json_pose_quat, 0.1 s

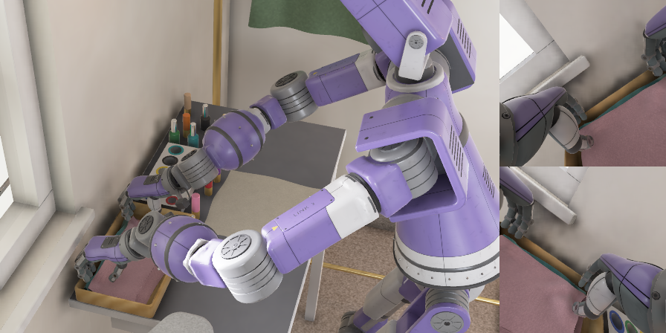R 598 32 47, 20 0 -98, 98 0 20, 31, tips 15 24 124, 21 70 126, 4 70 125, -13 71 122. L 610 217 47, 19 0 -98, -98 0 -19, 32, tips 15 -23 124, 21 -70 125, 4 -71 125, -12 -69 122. Base. Camera 66 1254 1281, 17 -76 -63, -97 -25 4
{"right": {"position": [0.598, 0.032, 0.047], "rotation": [0.070, 0.702, 0.705, 0.069], "gripper": 0.031, "thumb": [0.015, 0.024, 0.124], "index": [0.021, 0.070, 0.126], "middle": [0.004, 0.070, 0.125], "ring": [-0.013, 0.071, 0.122]}, "left": {"position": [0.610, 0.217, 0.047], "rotation": [0.068, -0.704, 0.704, -0.068], "gripper": 0.032, "thumb": [0.015, -0.023, 0.124], "index": [0.021, -0.070, 0.125], "middle": [0.004, -0.071, 0.125], "ring": [-0.012, -0.069, 0.122]}, "base": [0.000, 0.000, 0.000]}

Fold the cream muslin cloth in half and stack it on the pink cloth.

{"right": {"position": [0.593, 0.033, 0.062], "rotation": [0.051, 0.704, 0.707, 0.047], "index": [0.021, 0.069, 0.126], "ring": [-0.013, 0.070, 0.122]}, "left": {"position": [0.605, 0.216, 0.063], "rotation": [0.047, -0.705, 0.706, -0.045], "index": [0.021, -0.071, 0.125], "middle": [0.004, -0.070, 0.125], "ring": [-0.012, -0.070, 0.122]}}
